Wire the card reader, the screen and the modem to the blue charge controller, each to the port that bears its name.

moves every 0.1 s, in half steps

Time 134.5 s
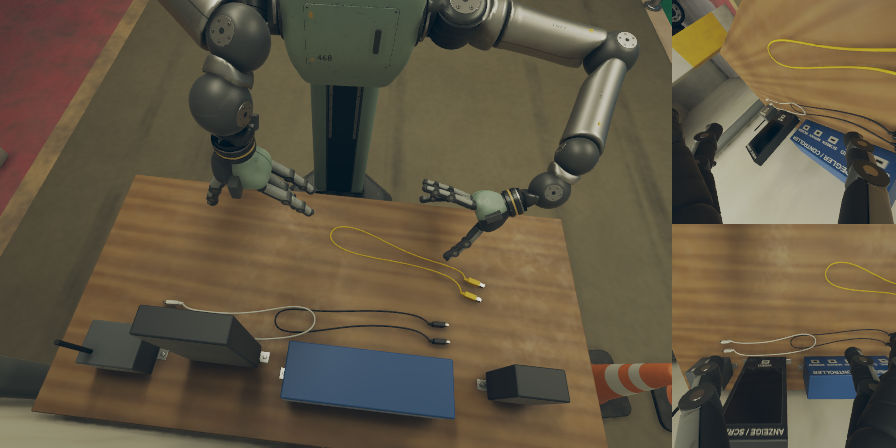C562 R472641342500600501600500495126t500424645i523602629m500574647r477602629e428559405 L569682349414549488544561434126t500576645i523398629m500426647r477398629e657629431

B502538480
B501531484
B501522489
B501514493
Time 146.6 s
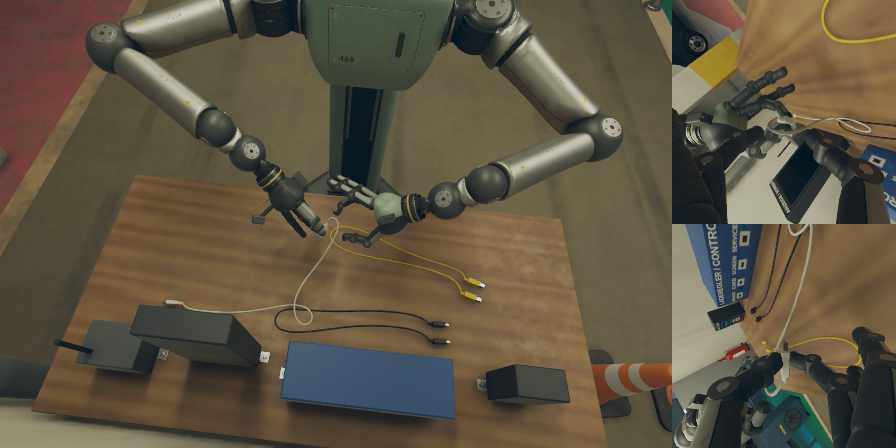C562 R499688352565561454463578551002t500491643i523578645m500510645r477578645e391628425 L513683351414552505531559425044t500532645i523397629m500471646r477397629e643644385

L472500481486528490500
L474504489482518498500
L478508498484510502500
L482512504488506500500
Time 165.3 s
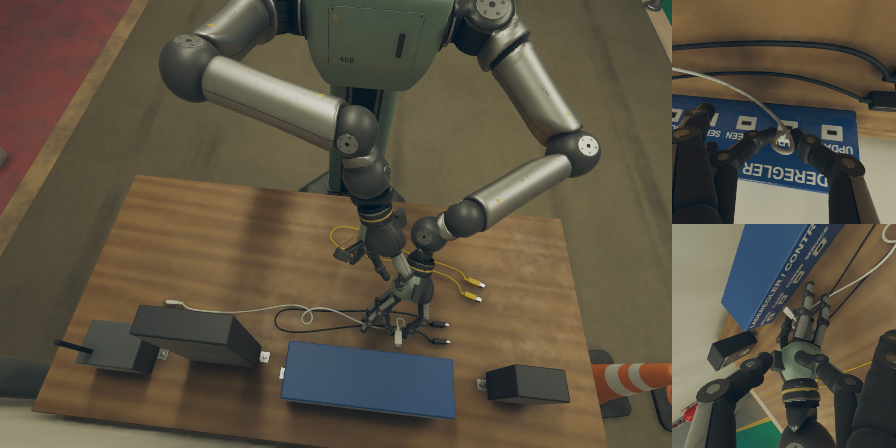C562 R536668315529585455446553565022t500479645i523599632m500519647r477599632e449600379 L546708296480567429597506478009t500513644i523422645m500487646r477419644e632648378

L500520496e494500496
L500520490
L498516488500502502500t500468479m500549461r500501500
L498508490
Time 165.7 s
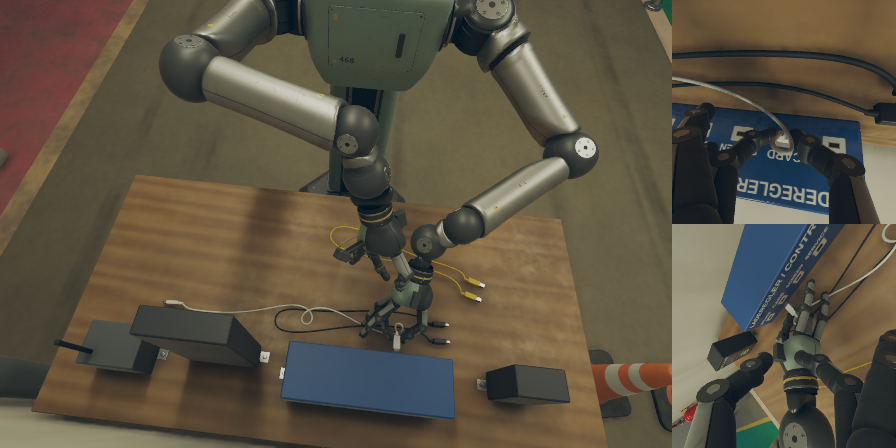C562 R536668315529585455446553566022t500479645i523599632m500519647r477599632e449600379 L546713294478568430597507477009t500513643i523422645m500486646r477420644e631648378

L498500490
R498496504 Lt500467479r500502501
hold
R498498502 Lm500549460
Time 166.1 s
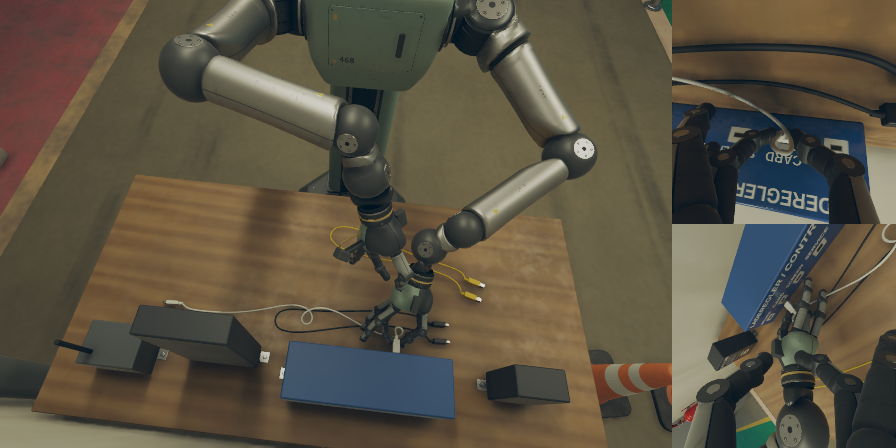C562 R536668315529585455446553565022t500479645i523599632m500519647r477599632e449600379 L545713293478568430597507477008t500513643i523422645m500486646r477422645e631648377

hold
hold
L500498500
L498498498
L498496496
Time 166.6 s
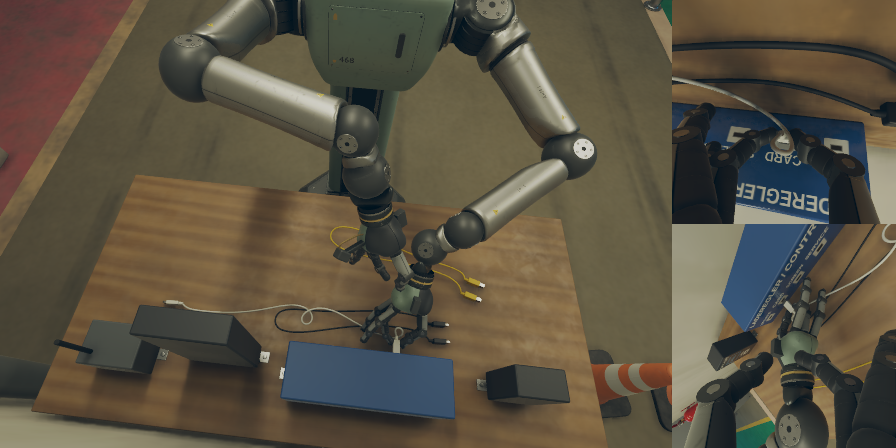C562 R536668315529585455446553565022t500479645i523599632m500519647r477599632e449600379 L545713292478568430597507477008t500513643i523422645m500486646r477422645e630648377

L498496492
L498496490
L498496488
L500496488
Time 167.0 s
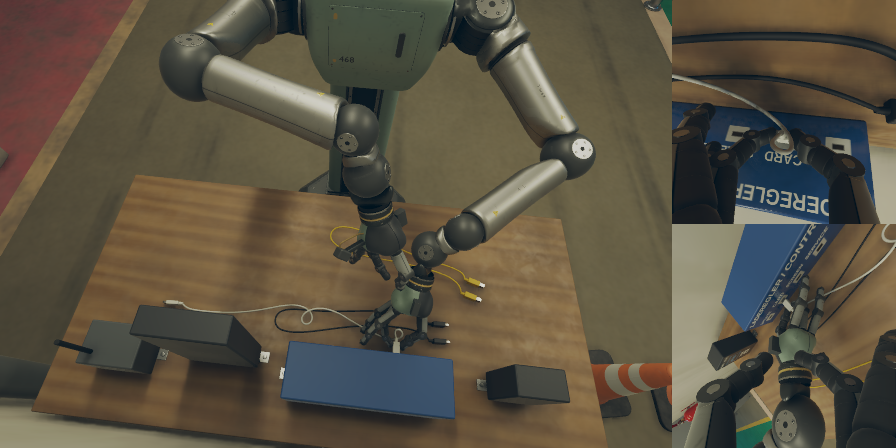C562 R536668315529585455446553565022t500479645i523599632m500519647r477599632e449600379 L545713291478568430597507476008t500513643i523422645m500486646r477422645e629648377

hold
hold
L500496488
L500496484
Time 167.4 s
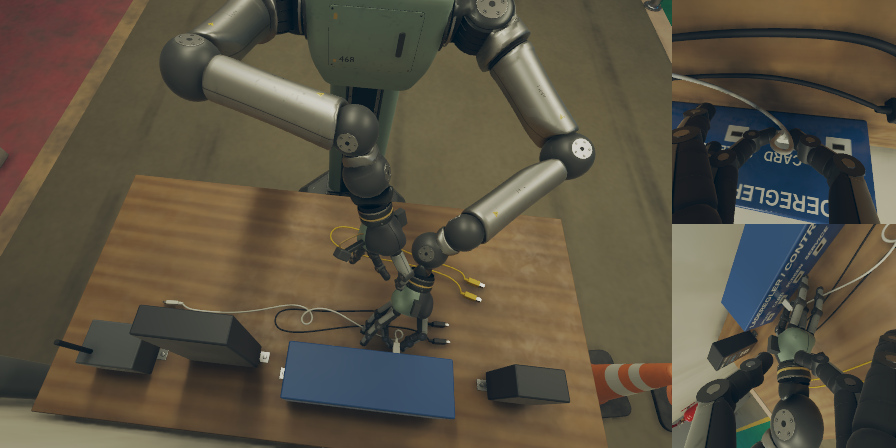C562 R536668315529585455446553565022t500479645i523599632m500519647r477599632e449600379 L545713291478568430597507476008t500512643i523422645m500486646r477422645e629648377

L498494480
L500494478
L500496482
hold
hold
